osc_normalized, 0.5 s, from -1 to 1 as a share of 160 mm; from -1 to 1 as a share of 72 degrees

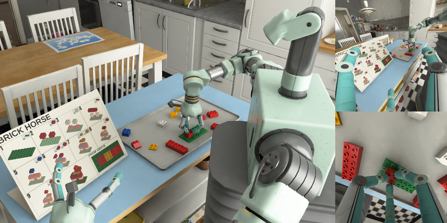R 312 -398 865, 1 1 -100, -57 -82 -2, 21, tips 0 -15 142, 20 6 145, -19 7 145. L 487 233 1115, 11 -98 -14, -91 -16 39, 142, tips 0 82 147, 71 -41 147, -71 -41 147. Base. Camera 203 729 1676, 15 -83 -54, -98 -19 1

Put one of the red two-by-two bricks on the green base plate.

[-0.007, -0.011, 0.025, 0.000, 0.000, 0.000, 0.90, 0.000, 0.000, 0.000, 0.000, 0.000, 0.000, 0.000, 0.000, 0.000, -0.003, -0.006, 0.003, 0.000, 0.000, 0.000, -1.00, 0.000, 0.000, 0.000, 0.000, 0.000, 0.000, 0.000, 0.000, 0.000, 0.000, 0.000, 0.000]
